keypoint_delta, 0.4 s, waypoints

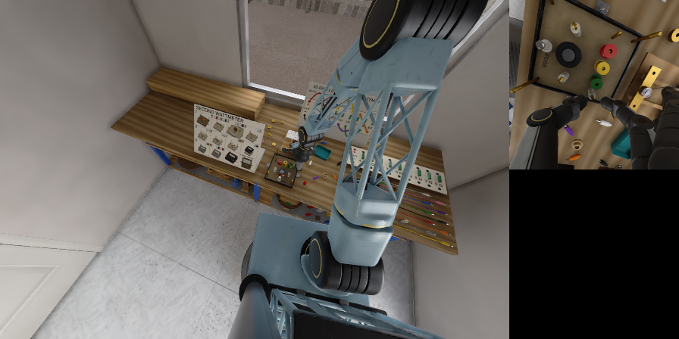R 241 833 517, 1 100 9, 7 -9 99, 22, tips 0 -24 176, 30 116 164, 0 21 178, -30 118 162. Base. Camera 1663, 0 87 49, 100 0 0

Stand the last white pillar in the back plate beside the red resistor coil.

R509472494503500494502499504t500498500i500507495m500503500r500506495 B500500500
